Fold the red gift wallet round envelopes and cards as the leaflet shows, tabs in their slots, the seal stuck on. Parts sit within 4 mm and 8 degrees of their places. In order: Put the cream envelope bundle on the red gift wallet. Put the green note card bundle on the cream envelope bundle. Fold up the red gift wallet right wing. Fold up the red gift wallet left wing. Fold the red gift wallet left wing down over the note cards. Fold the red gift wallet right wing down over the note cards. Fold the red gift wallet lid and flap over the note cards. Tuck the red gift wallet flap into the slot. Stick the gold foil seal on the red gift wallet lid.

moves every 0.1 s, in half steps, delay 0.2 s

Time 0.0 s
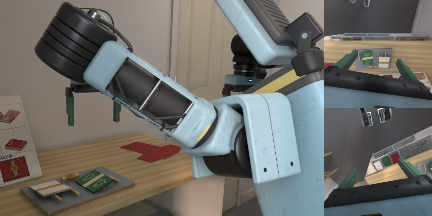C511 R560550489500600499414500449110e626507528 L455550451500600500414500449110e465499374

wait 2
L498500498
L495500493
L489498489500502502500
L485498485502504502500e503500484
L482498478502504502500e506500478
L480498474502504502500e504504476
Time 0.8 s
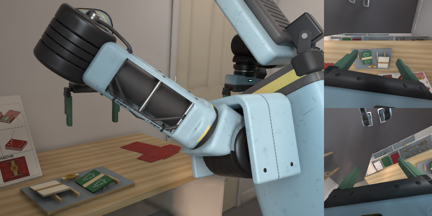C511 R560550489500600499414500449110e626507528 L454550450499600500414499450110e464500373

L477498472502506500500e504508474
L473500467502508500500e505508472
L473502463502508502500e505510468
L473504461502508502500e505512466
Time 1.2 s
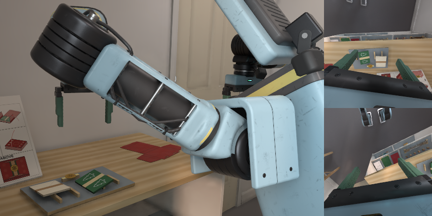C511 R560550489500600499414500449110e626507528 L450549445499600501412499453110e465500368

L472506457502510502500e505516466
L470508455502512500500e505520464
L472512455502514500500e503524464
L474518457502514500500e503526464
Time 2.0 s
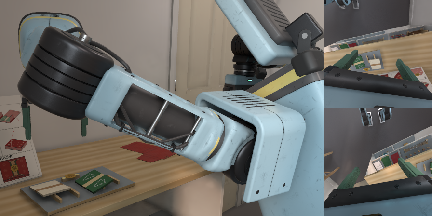C511 R560550489500600499414500449110e626507528 L438553427499600506405501469110e467510353

L487536471504526496500e498542476
L490538477504528498500e498538482
L493540485502530498500e493544487
L495540491502532496500e491546493
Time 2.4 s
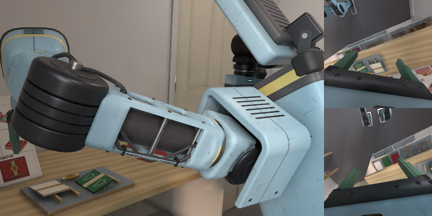C511 R560550489500600499414500449110e626507528 L434560419503600509401504487110e467518346

L498542498504534496500e490546497
L502542502504536498500e490544501
L503538508504538500500e487542507
L503534514504538500500e487540509
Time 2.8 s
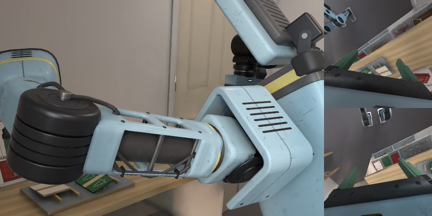C511 R560550489500600499414500449110e626507528 L433569417508599511401506512110e465528344

L504532520504540500500e484534517
L506530525502542500500e482532520
L508528527502542502500e484524523
L508522527502540504500e484518523
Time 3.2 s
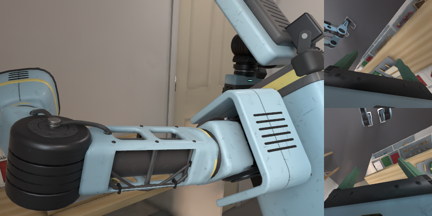C511 R560550489500600499414500449110e626507528 L434577420511599511409506540110e463536346

L508518527502540504500e486516525
L507514529502540504500
L505512529499538506500
L503508528499536506500e485510527
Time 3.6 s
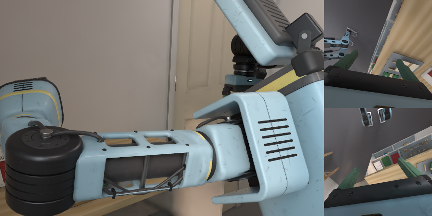C511 R560550489500600500414500449110e626507528 L436582426512599509426503567110e459541352

Re500496498 L504506526499534506500e488500525
L504504524499534508500e490496523
Re500500498 L504500524499534510500e490496525
L502498522497530508500e488496523
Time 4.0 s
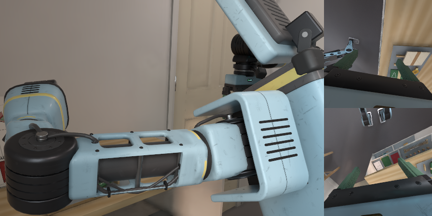C511 R560550489500600500414500449110e626506528 L437584432511599506446501584110e457543357

L500496518497526506500e492494519
Re498506502 L501496514497524506500e494492518
L499498512497520506500e493494513
L499496512497516506500e493496513
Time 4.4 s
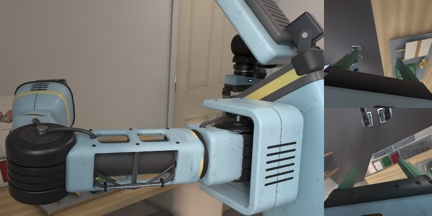C511 R560550489500600500414500449110e626506527 L437584436506600502467500594110e455542362

L499496508498514504500e495494512
L499496506498512504500e495494508
L500498504498508502500
L500498504500506502500
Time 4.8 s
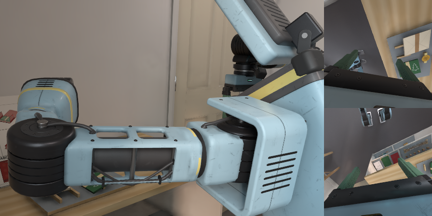C511 R560550489500600500414500449110e625507528 L437583439502600500480501598110e454541365

L500500502
hold
hold
B502499501
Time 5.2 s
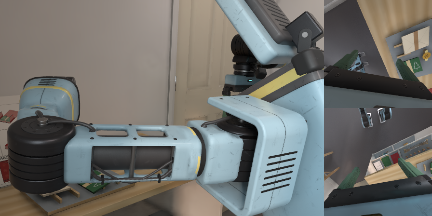C511 R560550489500600500414500449110e625507528 L437583440500600499485501599110e453540366

B510496504
B522492509
B534488514
B544485519
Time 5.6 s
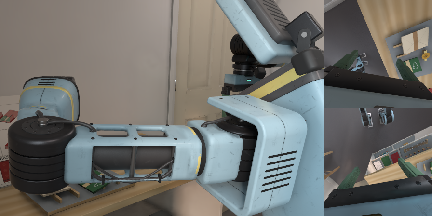C511 R559550491500600500415500448110e625507530 L436582440500600500484500599110e453540367

B551482522
B557481524
B560480525
B560479526
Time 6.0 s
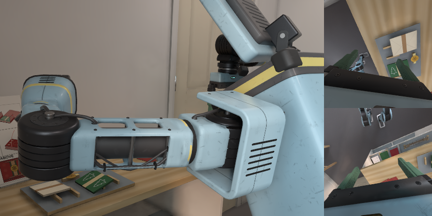C511 R549550509500600500418500443110e614507549 L430583452500600500478501598110e452540378

B557480525
B553482523
B545484519
B536487515
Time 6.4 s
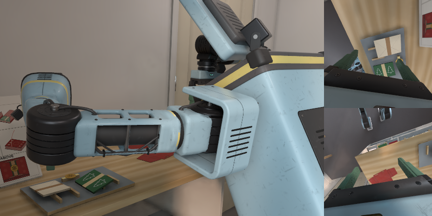C511 R536550532500600499422500437110e597507577 L421583466501600499471501596110e448540393

B525491511
B513496506
hold
L503498494500500500500
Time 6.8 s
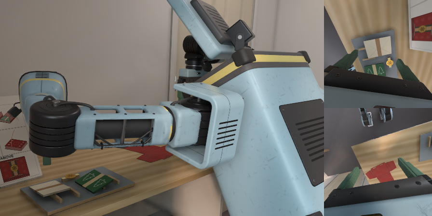C511 R527550545500600499425500434110e585507594 L416583474501600499467501594110e446540403

hold
L500500502
hold
hold
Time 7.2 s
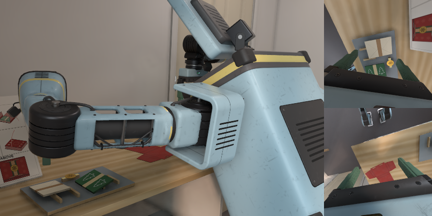C511 R527550544500600500425500434110e584507594 L416582472501600499467501594110e445540403

hold
R514512523500498500500 L500504500500512500488
R527526553500494500500 L500508502500524500500
R539540578500490500500 L502514504500538502500
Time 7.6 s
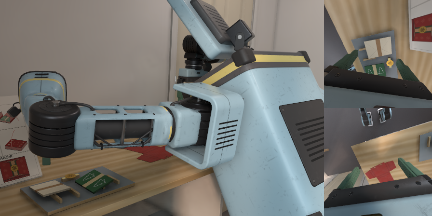C511 R527550544500600500425500434110e584507594 L416583473501600499468501595110e445540404

R548546593500490500500e582548542 L502516504500548502500
R553550599500490500500e595548537 L502518502500554502500
R553550599502488500500 L502520502500556500500
R551550597502488498500 L502522502500556500500
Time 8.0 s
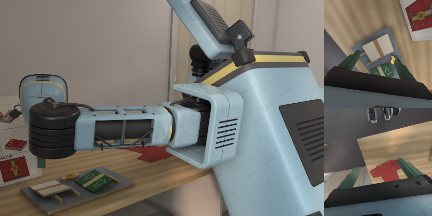C511 R536559562500600499430499429110e598515603 L416586473500600499498501600098e445541404

R551550599500488498500 L502520504500556502500
R551550599500488500500e584540504 L502520502500554502500
R553550599502488500500 L502520502500554500500
R551548597502490500500 L502518502502552500500
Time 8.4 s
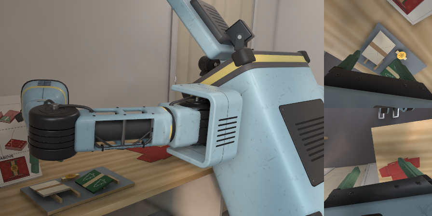C511 R548570583500600499437499422110e618527607 L416590474499600499540501592098e446542403

R548546591502490500500 L500516502502546500500
R538536570502492500500 L500512502500534500500
R524522546500494498500 L500508502500520500500
R510510523 L500504500500510500500
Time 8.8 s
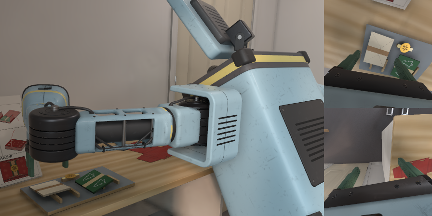C511 R559580603500600500443500418110e634535606 L416594474499600501570501572098e446543403

R503504506
hold
hold
hold
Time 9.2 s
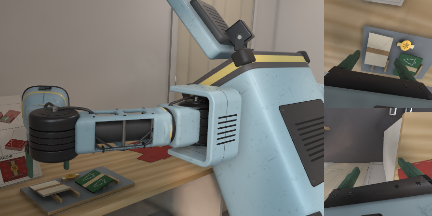C511 R561582608500600500445500417110e637537605 L417595475499600501575501567098e446543403

L500522498502498500500
L502544498
L500546498502500498500
L500538500
L500530500
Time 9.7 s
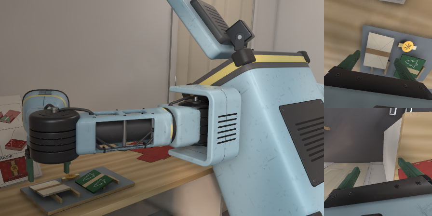C511 R561582608500600500445500417110e637537605 L417599474499600501574500567098e446544402

L500524500
L500514500
hold
hold
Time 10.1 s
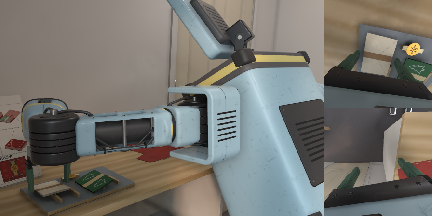C511 R561582608500600500445500417110e637537605 L417606474499600502574499567098e446545402

L500500500500500500476
hold
hold
hold
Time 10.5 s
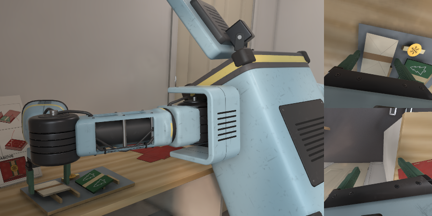C511 R561582608500600500445500417110e637537605 L417607474499600502574499567091e446545402

hold
hold
L500470500500500500490
L505444507500496500500
L529446539502482502500e488486519
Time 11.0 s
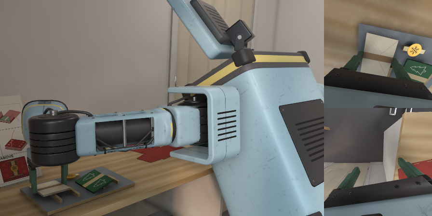C511 R561582608500600500445500417110e637537605 L417607474500600502574499567081e446545402

L555466573502466502500e478488542
L568484593500456504500e470494562
L571496597500452502500e467496579
Re502498500 L573500597502452502500
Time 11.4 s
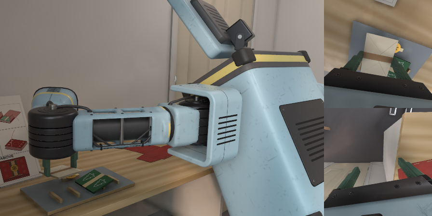C511 R561582608500600500445500417110e637537605 L425597485497600503561499579081e444543406

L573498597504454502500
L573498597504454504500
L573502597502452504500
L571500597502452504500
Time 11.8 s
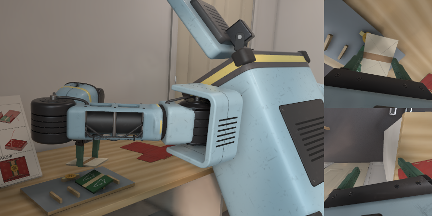C511 R561582608500600500445500417110e637536605 L441596506494600502530500595081e438541425

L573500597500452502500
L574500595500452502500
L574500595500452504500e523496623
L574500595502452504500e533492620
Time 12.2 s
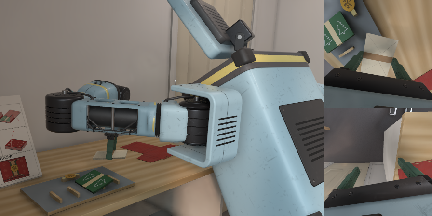C511 R561582608501600500445500417110e637536605 L457596527491600499495500600081e436542451

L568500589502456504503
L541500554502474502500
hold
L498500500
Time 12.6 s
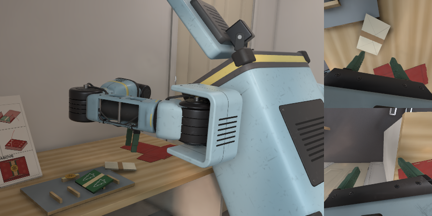C511 R561582608500600500445500417110e637536605 L472597546489599496463500593074e443541477

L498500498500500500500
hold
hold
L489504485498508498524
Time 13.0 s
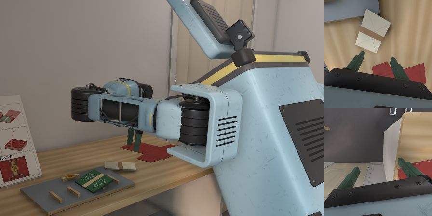C511 R561582608500600500445500417110e637536605 L472597546489599496461499592074e445541479

L477510468496514496500
L466516455494520495500
L462518450494524495500
L468514459494520495500
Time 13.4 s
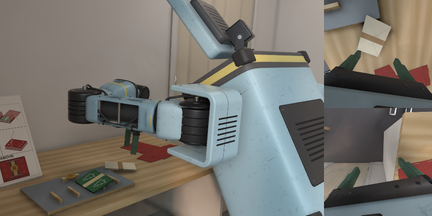C511 R561582608500600500445500417110e637536605 L469598542490599495468502595098e443542476

L479508472496514496500
L491504487
L498502496
hold
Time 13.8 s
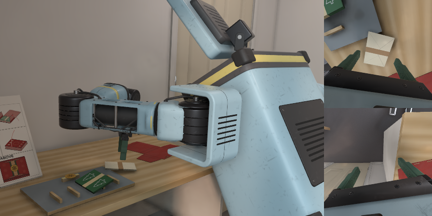C511 R561582608500600500445500417110e637536605 L463601534493599493481506598098e440544467

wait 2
L500518500
L498536498
L498540498
L496532500502500502500e500510498
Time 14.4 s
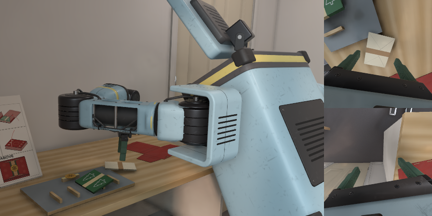C511 R561582608500600500445500417110e637536605 L463602534493599493481506598098e439545466

L498526498e500502500
L498520498e500504500
L498512500
L500504500
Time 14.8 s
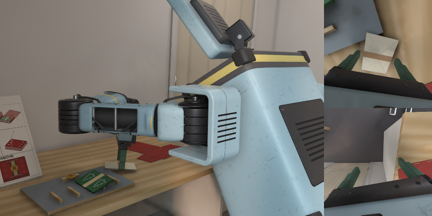C511 R561582608500600500445500417110e637536605 L463610533492599493481505598098e439547466

hold
L500500500500500500476
hold
hold
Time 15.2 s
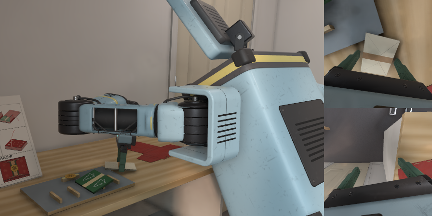C511 R561582608500600500445500417110e637536605 L463611533492599493481505598098e439548466

hold
hold
hold
L500474500500500500490
L506450505500498498500
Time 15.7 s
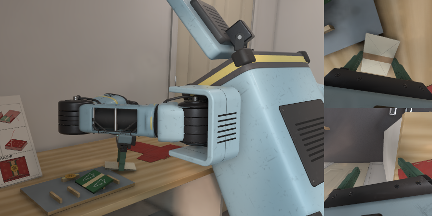C511 R561582608500600500445500417110e637536605 L462611533492599493481505598081e439548466

L523444530500486498500
L547454559502472498500
L561468580504464498500
L566484587504460498500e542492590
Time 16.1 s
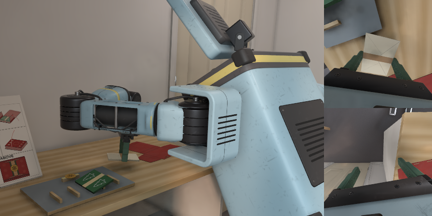C511 R561582607500600500445500417110e637536605 L466602538493600493474505596081e440545468

L568494589504458496500e548494589
L568498591506458497500
L568500591506456499500
L568500589506454499500
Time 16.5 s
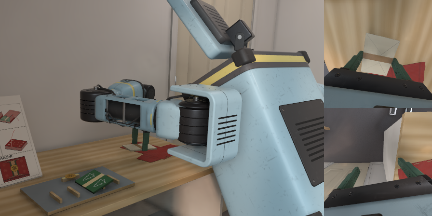C511 R561582608501600500445500417110e637536605 L480598556497600494446503584081e449543487

L566504587506454499500
L559508580506458501500e572500567
L545512560504474500500
L527514537
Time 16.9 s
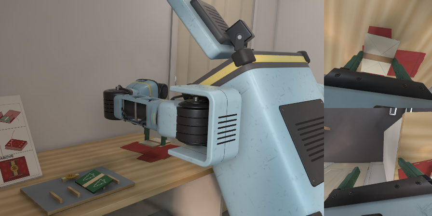C511 R561582608501600500445500417110e637536605 L495599575500600497421502561081e463545504

L510512517
hold
hold
hold
